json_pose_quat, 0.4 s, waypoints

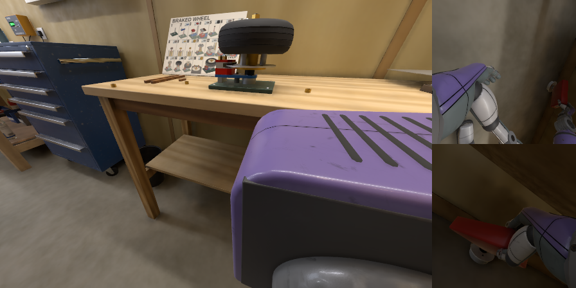R 174 -699 187, 1 -53 -85, -4 -85 53, 2, tips 15 33 122, 23 52 123, 5 48 121, -10 44 56. L 400 -128 248, -66 -75 0, -26 22 94, 96, tips 15 26 115, 22 -118 116, 4 -119 117, -12 -120 113. Base. Head -69 31. Camera 239 -84 909, 31 -79 -52, -93 -36 0
{"right": {"position": [0.174, -0.699, 0.187], "rotation": [0.277, 0.961, -0.019, 0.011], "gripper": 0.002, "thumb": [0.015, 0.033, 0.122], "index": [0.023, 0.052, 0.123], "middle": [0.005, 0.048, 0.121], "ring": [-0.010, 0.044, 0.056]}, "left": {"position": [0.400, -0.128, 0.248], "rotation": [0.694, 0.609, -0.361, -0.131], "gripper": 0.096, "thumb": [0.015, 0.026, 0.115], "index": [0.022, -0.118, 0.116], "middle": [0.004, -0.119, 0.117], "ring": [-0.012, -0.120, 0.113]}, "base": [0.000, 0.000, 0.000], "head": [-1.200, 0.549]}

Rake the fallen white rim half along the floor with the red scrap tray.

{"right": {"position": [0.174, -0.699, 0.176], "gripper": 0.000, "thumb": [0.018, 0.065, 0.108], "index": [0.022, 0.047, 0.121], "middle": [0.004, 0.036, 0.114]}, "left": {"thumb": [0.014, 0.027, 0.115], "index": [0.022, -0.118, 0.115]}}
